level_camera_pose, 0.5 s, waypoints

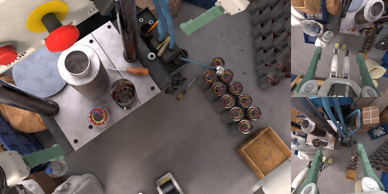R 139 627 325, -37 92 17, 57 8 81, 124. L -235 579 -55, 0 100 0, 82 0 57, 124. Camera 1060, 0 99 17, 100 0 0
R535657331463592517557508581124 L441645236500600500582500557124

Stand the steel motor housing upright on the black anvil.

R533678328440577520538505592124
